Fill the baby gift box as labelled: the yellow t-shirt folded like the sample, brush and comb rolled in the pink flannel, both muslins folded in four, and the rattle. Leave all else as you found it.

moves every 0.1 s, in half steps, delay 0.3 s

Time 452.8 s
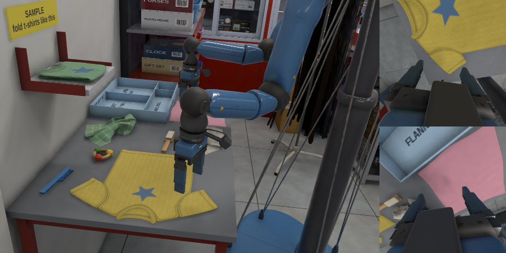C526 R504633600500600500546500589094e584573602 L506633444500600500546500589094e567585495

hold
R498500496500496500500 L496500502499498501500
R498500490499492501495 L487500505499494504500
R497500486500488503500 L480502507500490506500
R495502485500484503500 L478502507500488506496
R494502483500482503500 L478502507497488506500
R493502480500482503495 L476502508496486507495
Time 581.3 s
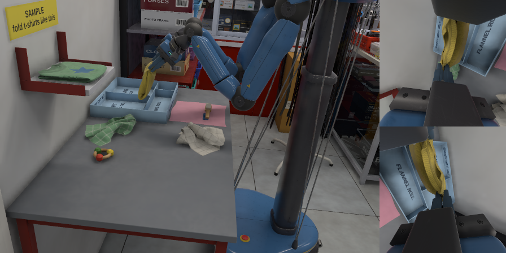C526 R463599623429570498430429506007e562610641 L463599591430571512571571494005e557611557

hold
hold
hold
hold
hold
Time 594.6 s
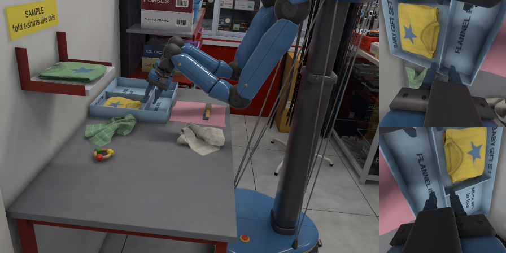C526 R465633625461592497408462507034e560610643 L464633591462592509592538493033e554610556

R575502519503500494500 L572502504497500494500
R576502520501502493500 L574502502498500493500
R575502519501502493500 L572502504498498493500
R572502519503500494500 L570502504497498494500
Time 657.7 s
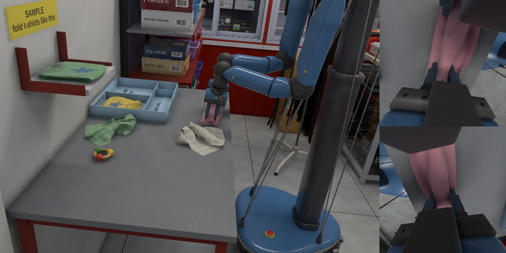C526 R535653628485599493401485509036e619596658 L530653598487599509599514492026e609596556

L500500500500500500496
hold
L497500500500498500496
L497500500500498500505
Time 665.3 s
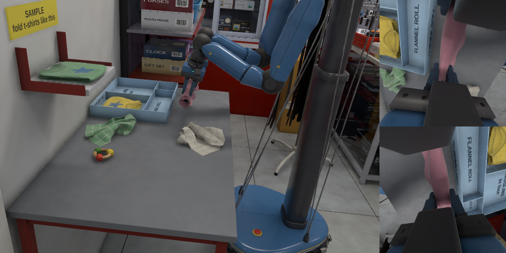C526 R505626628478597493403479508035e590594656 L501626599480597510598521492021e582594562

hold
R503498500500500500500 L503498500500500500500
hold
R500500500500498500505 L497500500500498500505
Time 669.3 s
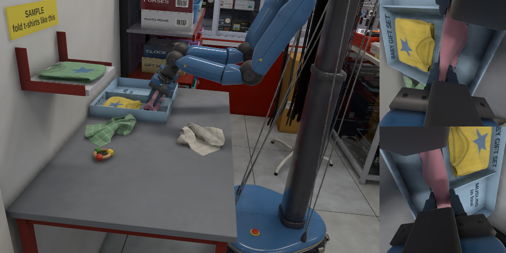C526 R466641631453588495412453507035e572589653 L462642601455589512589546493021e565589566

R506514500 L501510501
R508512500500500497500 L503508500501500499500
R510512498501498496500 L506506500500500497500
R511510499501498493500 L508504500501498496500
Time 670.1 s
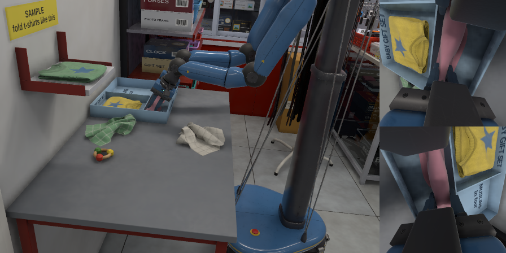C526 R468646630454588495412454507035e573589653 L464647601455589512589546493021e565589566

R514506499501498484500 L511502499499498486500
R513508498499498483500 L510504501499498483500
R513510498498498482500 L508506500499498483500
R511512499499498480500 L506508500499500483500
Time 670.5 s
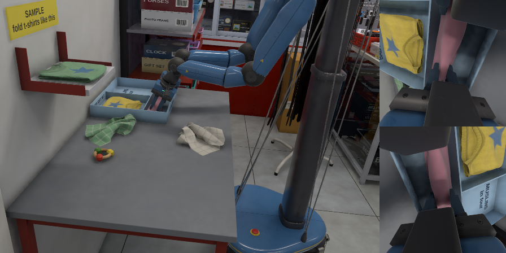C526 R471648630461592495408462508035e570588653 L467648601463592512592538492021e563588567

R511510499501498482500 L506508500501498482500
R510508498499498483500 L506506500499498483500
R507508498499498486500 L503504500498498487500
R506508500499498489500 L500504500501498490500
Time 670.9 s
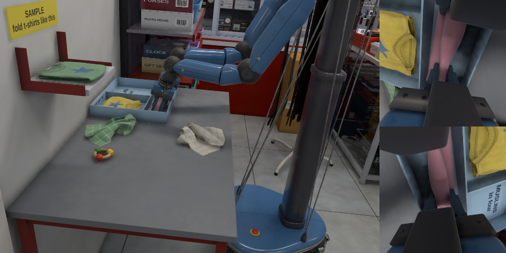C526 R472649630472596494404472509035e566586652 L469650601473596511596528491021e560587568

R504506498500498492500 L500504500501498493500
R504504498
hold
hold
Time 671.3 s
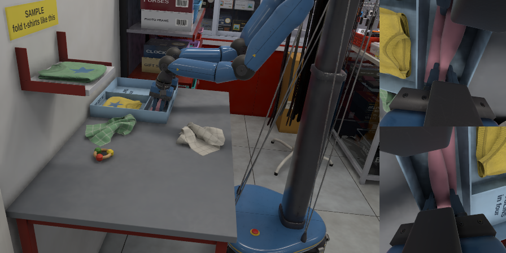C526 R473651630482598493402483509035e561583652 L469651601484598510598517492021e554583569

R503502500500498497490 L499502501500498497490
R501502499500498497507 L497502500500498497510
R500502500 L497502500500498497503
R501502499500498497514 L497500500501498499516
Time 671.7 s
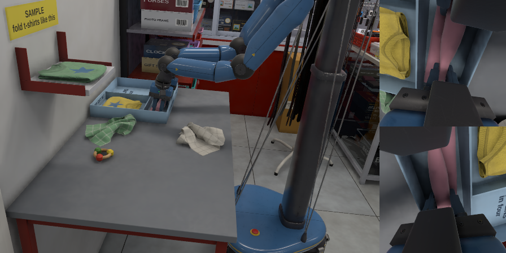C526 R473651630483598493402484509035e561583652 L470651600485598510598516492021e554583569

R500500500 L497500500501498499500
R497496500499498499500 L499500499500498497514
R497496500 L497498500
R497494500 L499494501500500500507
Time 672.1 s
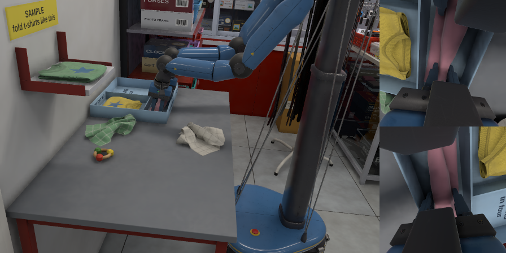C526 R473651630485599493401485508049e559582651 L469651601486599510599515492024e552582569

R497486500 L501486501
R500476500 L503476500
R501466501 L501466499
R501460501 L501460499
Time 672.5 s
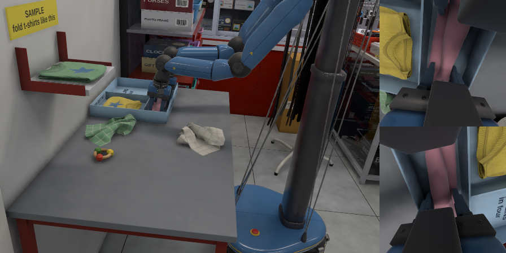C526 R472651630485599492401486508049e559582651 L468651601487599510599514493039e551582570

R501456501 L503456497
R504458504 L504458496
R513464506 L510464492
R526466507501500501497 L519466485499500501500
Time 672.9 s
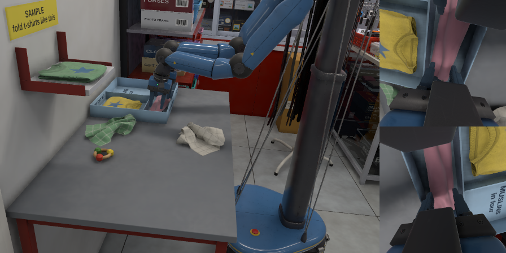C526 R472643630485599492401485508049e559583652 L469643600486599510599514492039e552583569

R542466511504500504500 L533466476496500504500
R557468514506502505500 L547466467495500506500
R569468517506502505500 L556468462496498507500
R573470518507500507500 L560470460495498509500
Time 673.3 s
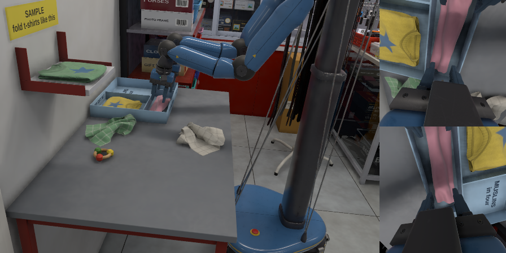C526 R476634632484598493402484508049e563585652 L472634598485598509599515492039e555584568

R570474518507500507497 L559474459493500507500
R566478517506502505495 L553478462495500506500
R554482514506502503500 L545482468496498504500
R540486512504500501500 L534486477497498503500
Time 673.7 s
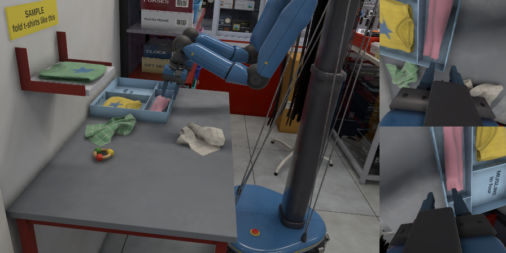C526 R493627636478597499403478507043e581592655 L486627588478598505597522492039e571592562

R522492506501500501500 L516494488
L503498497497500500500
hold
L499500501
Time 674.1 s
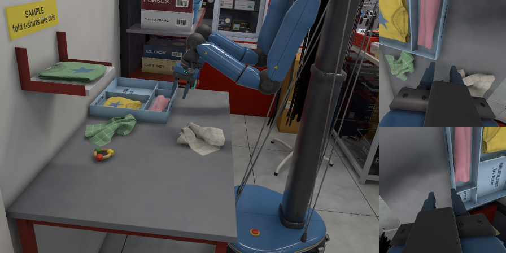C526 R502623639476597502403475507041e588594657 L493624583476597503597524493039e579594560

hold
hold
hold
R500500500
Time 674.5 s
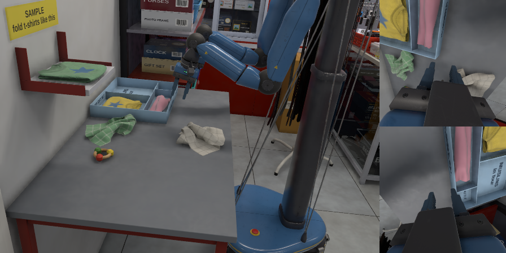C526 R502623639476597502403476508041e589594657 L493624583476597502597524493039e579594560

L500498500
hold
hold
hold
B500502500
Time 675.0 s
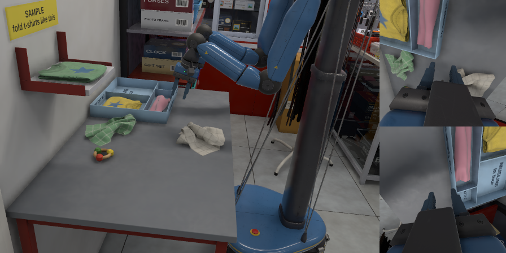C526 R502623639476597502403476508041e589594657 L493623583476597502597524493039e579594560

B499507500
B497514500
B494521500
B492528500
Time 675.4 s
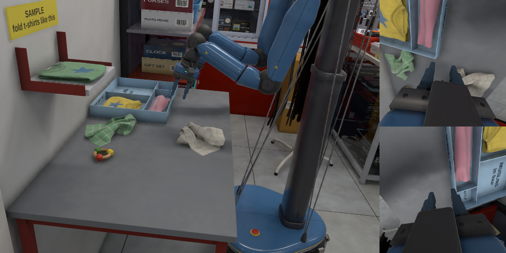C526 R502624638476597502403476508041e589594657 L493623583476597501597524493039e579594560

B491534500
B490539501
B489543501
B488546500
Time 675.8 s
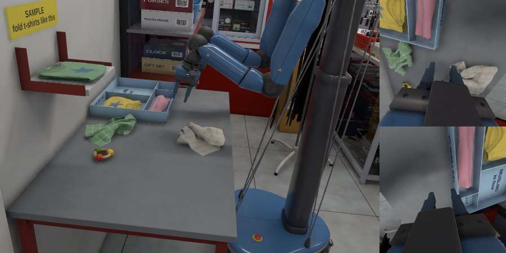C526 R504624628476597501403476508041e591594648 L495623572476597501597524493039e581594551

B488548500
B487550500
B487551500
B487550501
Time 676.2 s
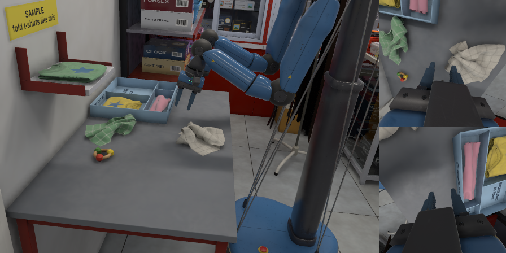C526 R508624607476597502403476507041e594594629 L498623552476597501597524493039e584594531

B487547501
B488544500
B490540500
B491536500
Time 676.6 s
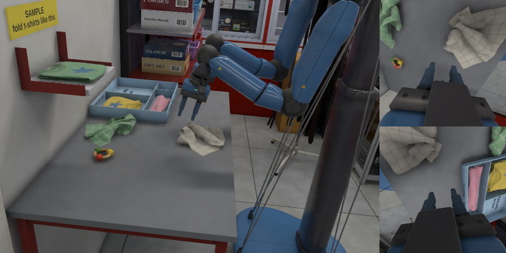C526 R512623581476597502403476507041e599594600 L503623525476597502597524493039e589594503

B492530500
B494523500
B496516500
B498509500
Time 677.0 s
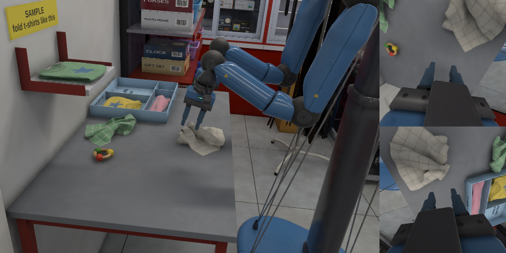C526 R515623566476597502403476507041e601594587 L506623511476597502597524493039e592594490

hold
hold
hold
hold
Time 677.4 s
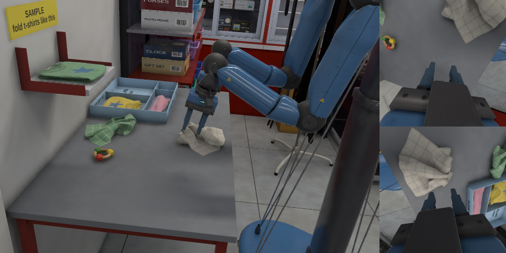C526 R516623560476597502403475507041e603594579 L507623504476597502597524493039e593594482

hold
hold
hold
hold
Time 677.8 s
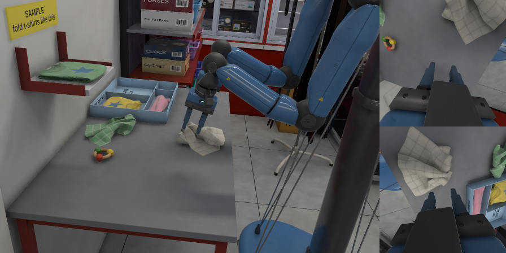C526 R516624561476597502403476507041e603594579 L507623505476597501597524493039e593594482

hold
hold
L504506504499506499500
L509514511498514496500
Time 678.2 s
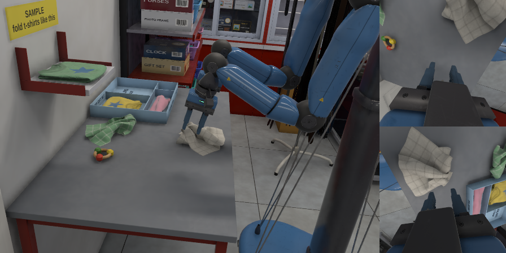C526 R516624560476597502403476507041e603594579 L507623505476597502597524493039e593594482

L513520515497520494500
L514522518497522494497
L515524519497524492500
L517526520497528492500
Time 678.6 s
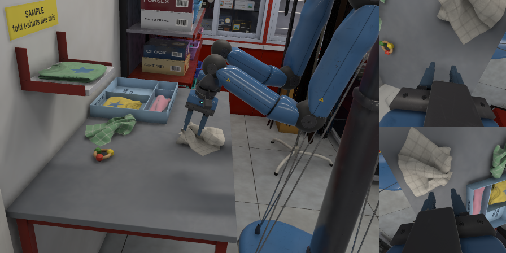C526 R516623560476597502403476507041e603594579 L508625507478597502596522486039e593594482

L518528522497530492500
L520528523497530492500
L518528525497530492500
L520530523495532490496
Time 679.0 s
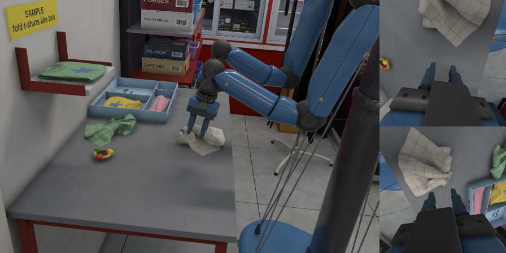C526 R516624561476597502403476507041e603594579 L512631511484599503593516466036e594594483

L518530522495530490500
L517530520497528492500
L515530519498526493500
L515528519497524494500
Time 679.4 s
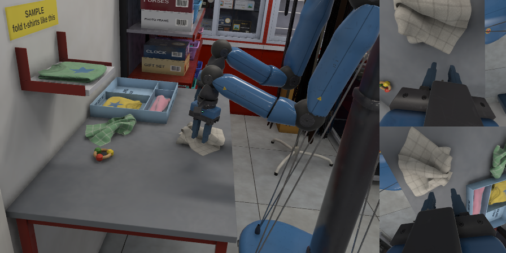C526 R516623561476597502403476507041e603594579 L516638516492600503583508444032e593594484

L512526516497520494500
L510526512498516496496
L508524510498510496500
L505520507500506497500
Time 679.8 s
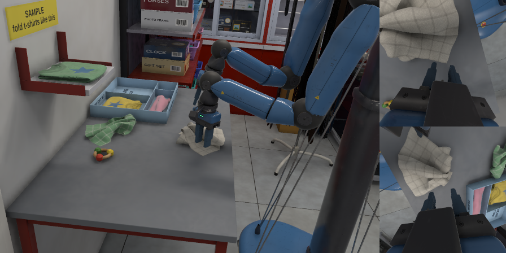C526 R516623561476597502403476507041e603594579 L519645521498600501569502428032e592593486

L502518504500504500500
L501518501
L501516501
L500516503
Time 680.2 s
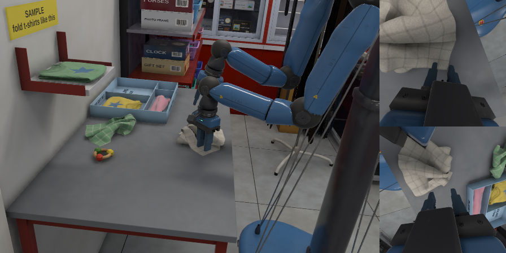C526 R516624561476597502403476507041e603594579 L520650522500600500565500424028e592593486

L500512503
L499508501
L500504500
hold
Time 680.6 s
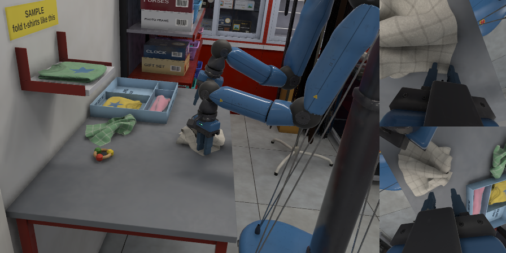C526 R516623561476597502403476507041e603594579 L521654523500600500565500424028e592593486

hold
L500502500500500500495
L499502501500500500490
hold
L499502501
hold
L499502501500500500494
hold
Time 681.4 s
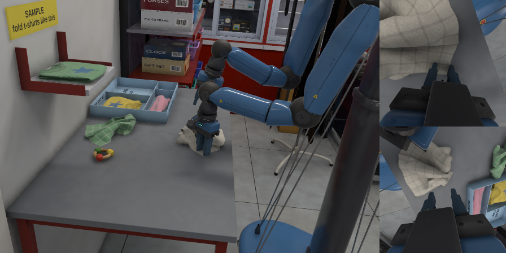C526 R516623561476597502403476507041e603594579 L520654523500600500565500424022e591593487

hold
L501502501500500500494
L501502501500500500494
L499502501500500500495
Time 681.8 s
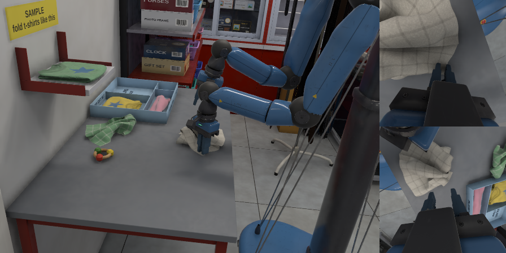C526 R516623561476597502403476507041e603594579 L520654523500600500565500424013e591593487

hold
hold
hold
hold
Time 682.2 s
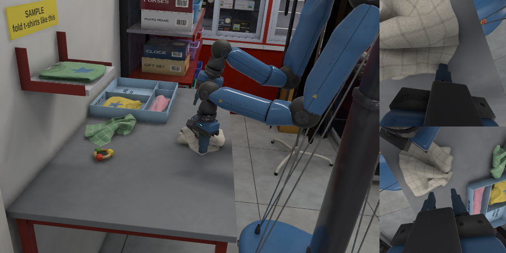C526 R516623561476597502403476507041e603594579 L520654524500600500565500424000e591593487

hold
L500496500
L500492500500500500513
L499492501
L499496504500500500527
L496498507
L493498507500500500521
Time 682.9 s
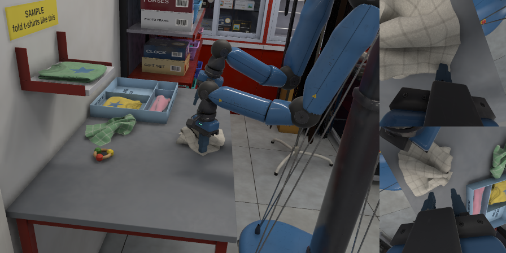C526 R516624561476597502403476507041e603594579 L520654524500600500565500424000e591593487

L493498507
L495500506
hold
L500500500
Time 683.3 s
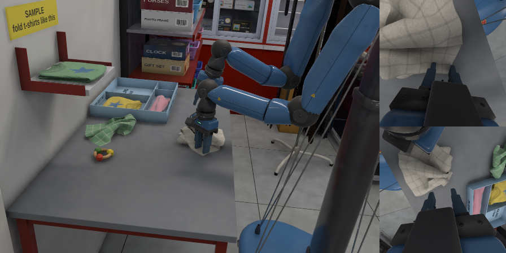C526 R516623561476597502403476507041e603594579 L519653525500600500565500424040e589593488

L500504500
L500506500
L500506500
L500506500
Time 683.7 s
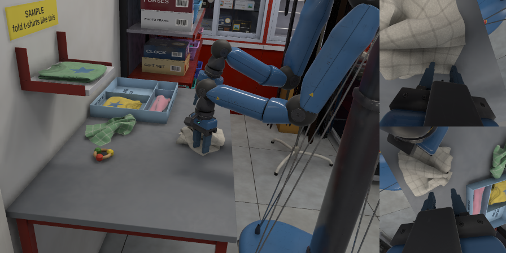C526 R516624561476597502403476507041e603594579 L518653526500600500565500424040e589592488

hold
hold
L500502500500500500497
hold
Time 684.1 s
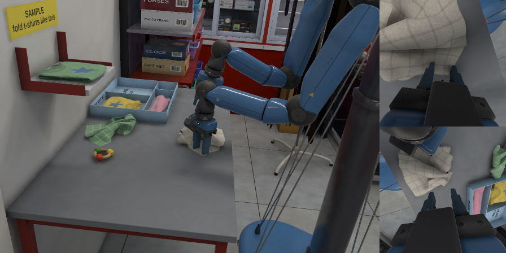C526 R516623561476597502403476507041e603594579 L518654526500600500565500424040e589592488

hold
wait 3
L500502500500500500497
hold
L500502500500500500497
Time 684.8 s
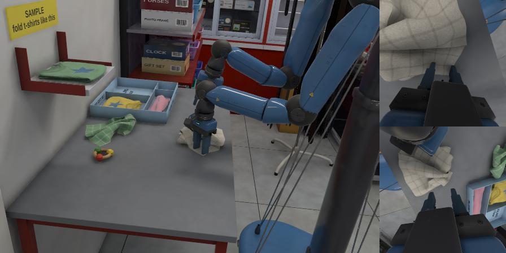C526 R516623561476597502403476507041e603594579 L518654526500600500565500424037e589592488

hold
L500502500500500500496
hold
hold
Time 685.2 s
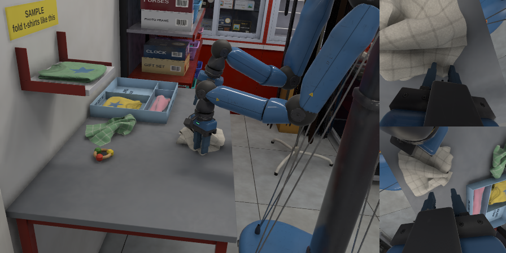C526 R516623561476597502403476507041e603594579 L518654526500600500565500424031e589592488

hold
hold
hold
L500502500500498500495
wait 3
